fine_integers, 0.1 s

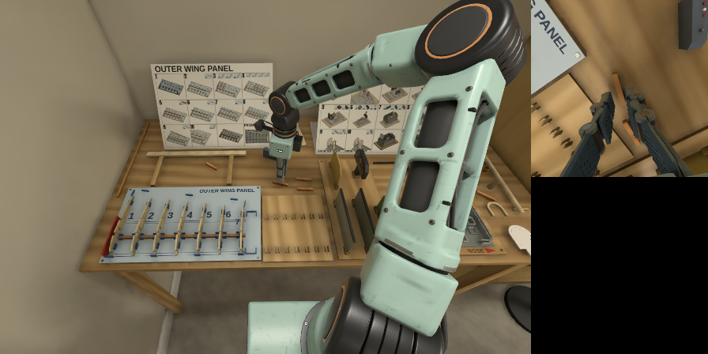R 507 77 910, 0 0 -100, 96 -30 0, 18. Base. Head -1 52. Camera -5 134 1536, 62 -1 -78, -1 -100 0
50711,7733,91007,25256,18630,-45,1805,0,0,0,-97,8993

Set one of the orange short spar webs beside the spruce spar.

50712,7737,89880,25260,18629,-41,1801,-5,-3,0,-91,8993
